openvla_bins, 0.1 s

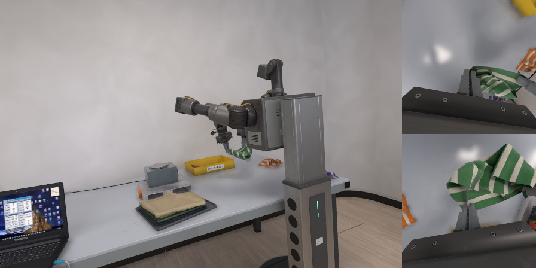R 311 88 1708, -6 100 -1, -78 -6 -62, 3. L 183 112 1611, 28 93 24, 74 -37 57, 3. Base. Camera 545, -11 -99 -12

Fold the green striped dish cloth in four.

133 119 125 129 136 129 10 130 119 129 128 136 130 0 128 128 128
